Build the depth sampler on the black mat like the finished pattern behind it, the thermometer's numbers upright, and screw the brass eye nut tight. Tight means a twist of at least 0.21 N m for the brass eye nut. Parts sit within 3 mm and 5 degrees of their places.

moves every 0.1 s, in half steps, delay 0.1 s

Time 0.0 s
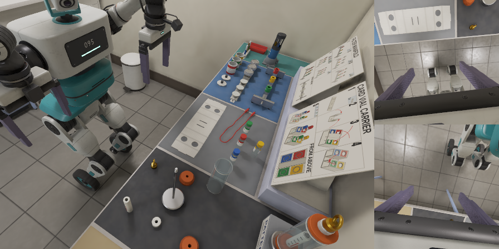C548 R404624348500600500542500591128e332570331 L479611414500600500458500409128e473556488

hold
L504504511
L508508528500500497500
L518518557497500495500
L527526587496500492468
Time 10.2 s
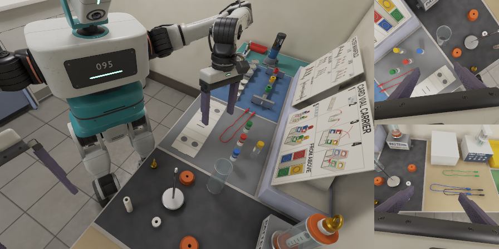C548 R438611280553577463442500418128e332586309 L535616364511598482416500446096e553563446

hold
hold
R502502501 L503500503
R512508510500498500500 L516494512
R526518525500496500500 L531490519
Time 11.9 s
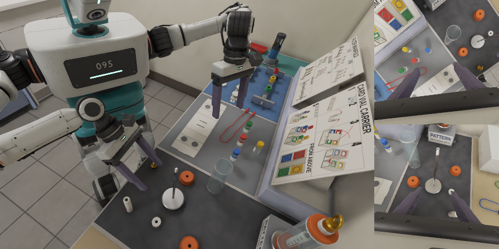C548 R489646326558578476462500407082e393599294 L544614370511598482416500446096e553567452

R584554565500480500500e580530524
R585552552501470498500e557524523
R583548535500462497500
R580542521500456494500
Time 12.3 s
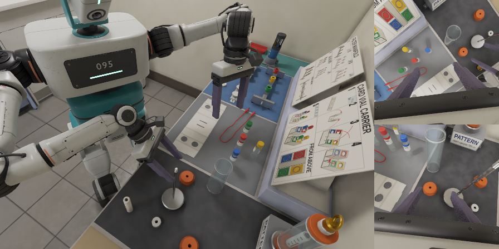C548 R506657337561578486478500402082e406603298 L544614370511598482416500446096e553567452

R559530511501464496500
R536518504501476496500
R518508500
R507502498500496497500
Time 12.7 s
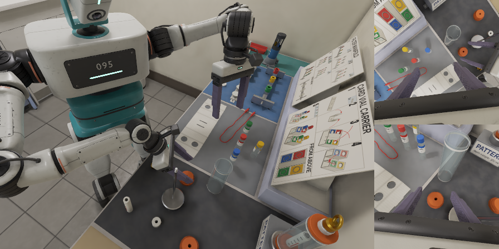C548 R517663340564577501501500400082e410606301 L544614370511598482416500446096e553567452

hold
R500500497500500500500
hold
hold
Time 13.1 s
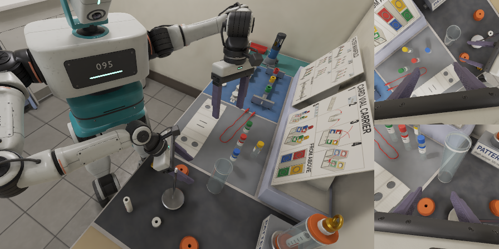C548 R518663340564577501502500400082e410607301 L544614370511598482416500446096e553567452

hold
hold
R490500512500498500515
R477500527500492500500
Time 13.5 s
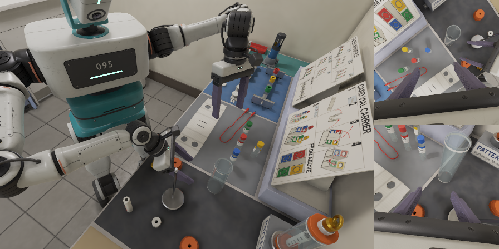C548 R517663340564576501502500400082e410607301 L544614370511598482416500446096e553567452

R461500546500486500500
R449500556500484500500e482496493
R456500552500486500500
R471500533500490500500
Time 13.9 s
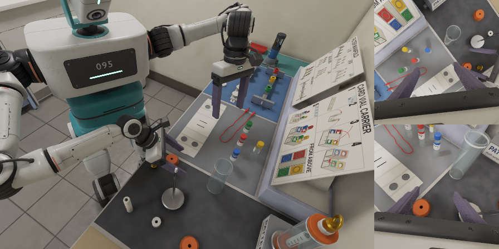C548 R509662351564576507512500401097e406607299 L544614370511598482416500446096e553567452

R486502517500494503500
hold
hold
hold
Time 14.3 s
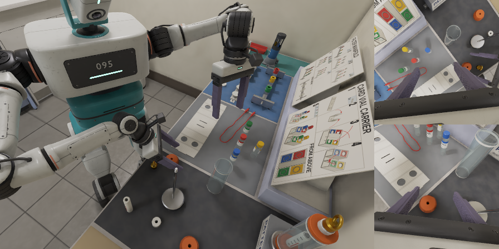C548 R506663354563577510515500401097e406607299 L544614370511598482416500446096e553567452

R484500518
R470500535501500498500
R478500526
hold
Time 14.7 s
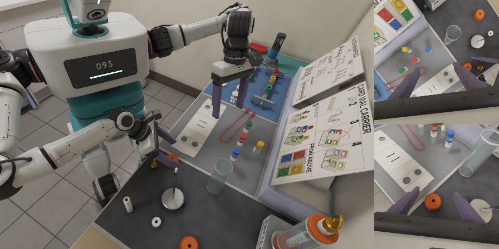C548 R502663358564576510515500401097e405609299 L544614370511598482416500446096e553567452

hold
R500500500
R500502500500500500485
R500516500
R500534500
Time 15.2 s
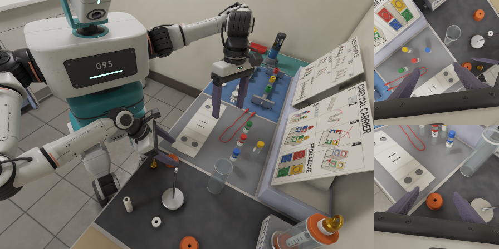C548 R502663358564576510515500401096e405609300 L544614370511598482416500446096e553567452

R499550502
R500556500e496528507
R500546500
R500528500
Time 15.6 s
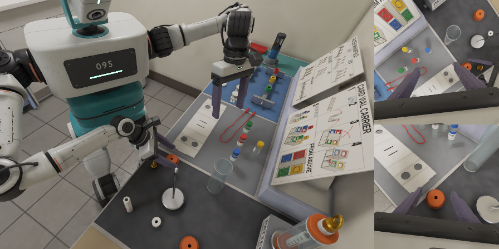C548 R502674358564576510515500401082e404615301 L544614370511598482416500446096e553567452

R498512499
R498504499
hold
hold
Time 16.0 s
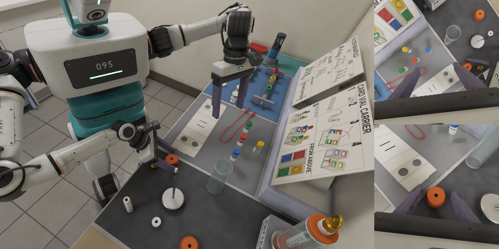C548 R502677358564576510515500401082e404616301 L544614370511598482416500446096e553567452

R500500500500500500471
hold
hold
hold
hold
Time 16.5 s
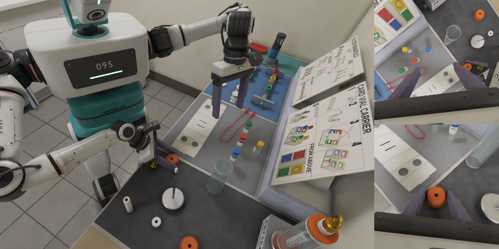C548 R502677358564576510515500401058e404617301 L544614370511598482416500446096e553567452

hold
R500496500500500500494
R500480500
R500458500
R500430494
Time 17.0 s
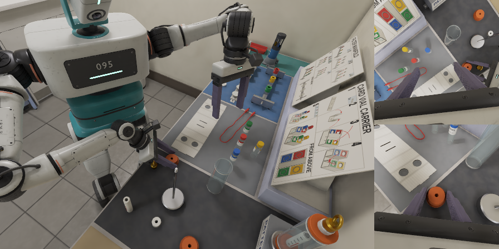C548 R502675358564576510515500401056e404616301 L544614370511598482416500446096e553567452

R495408485e497438482
R485402466e478426476
R479406448e456430475
R475412437e443434477
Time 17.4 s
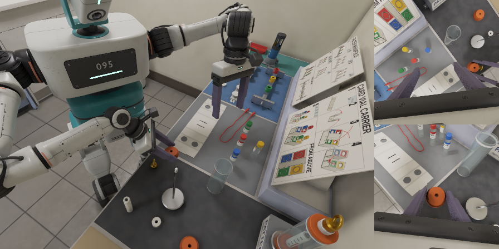C548 R500657355564576510515500401056e402604297 L544614370511598482416500446096e553567452

R472414431 Le499498502
R472414431
R472412431
R475416431
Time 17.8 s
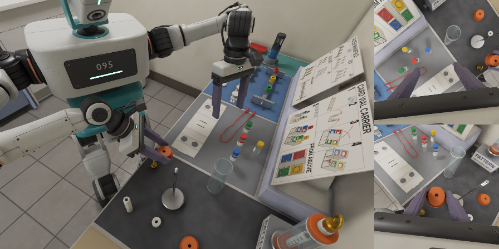C548 R494637340564576510515500401056e388590293 L544613370511598482416500446096e553567452

R482420429
R497434429
R510450433
R516468448
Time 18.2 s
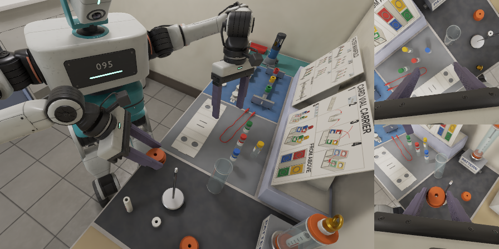C548 R490619323564576510516501401056e378583293 L544614370511598482416500446096e553567452

R514482465
R507492482
hold
hold
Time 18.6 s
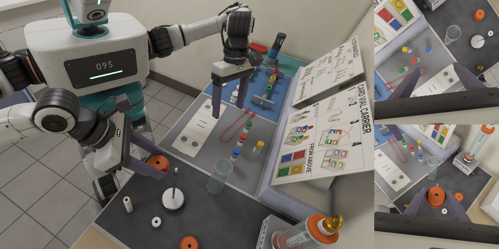C548 R493615316564577510515500401056e379582293 L544614370511598482416500446096e553567452

R500500500
R503500500
R507500501
R517502502
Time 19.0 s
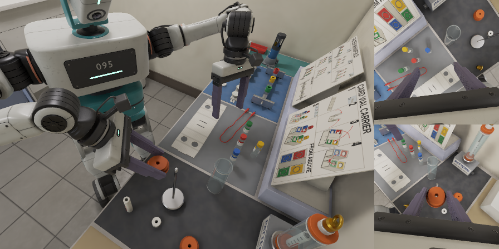C548 R493615316564576510515500401056e379582293 L544614370511598482416500446096e553567452

R534504506
R547506509
R546508508
R537510506
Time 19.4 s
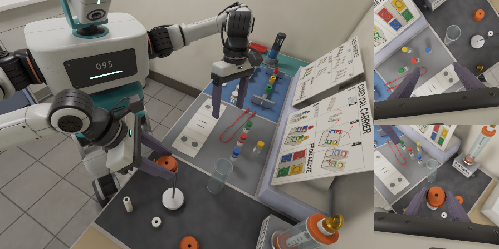C548 R500616317563577510515500401056e386582293 L544614370511598482416500446096e553567452

R521514503
R509520502
R500534500
R498554499
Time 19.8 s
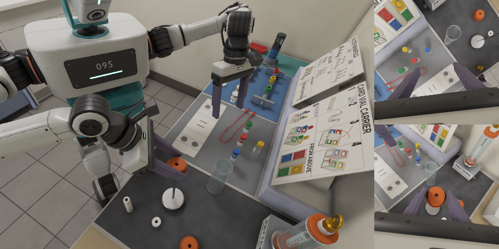C548 R505619318564577510515500401056e391583294 L544614370511598482416500446096e553567452

R500578500
R500598500
R500606500e494548500
R499608502e497548503
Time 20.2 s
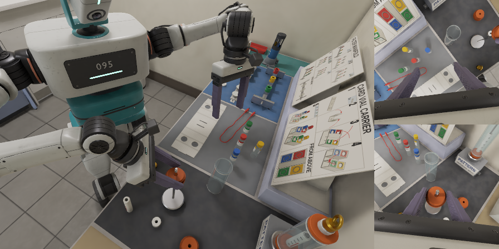C548 R505636318564577510515500401057e390592293 L544614370511598482416500446096e553567452

R497608500e496552505
R498606499e498550506
R498590499
R499570502
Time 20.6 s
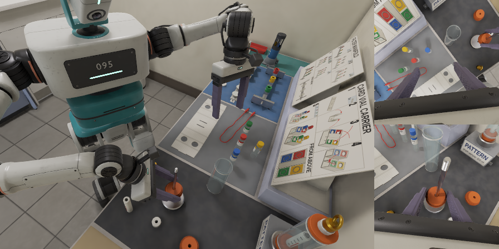C548 R505662318564576510515500401058e389605295 L544614370511598482416500446096e553567452

R500542500
R500520500
R500508500
hold
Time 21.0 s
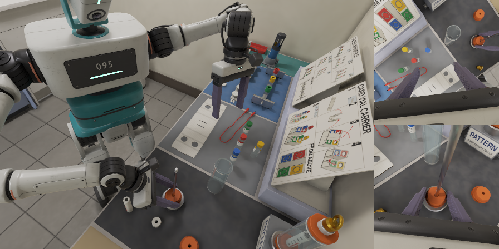C548 R505670318564576510515500401059e389608295 L544614370511598482416500446096e553567452

hold
R500500500500500500528
hold
hold
hold
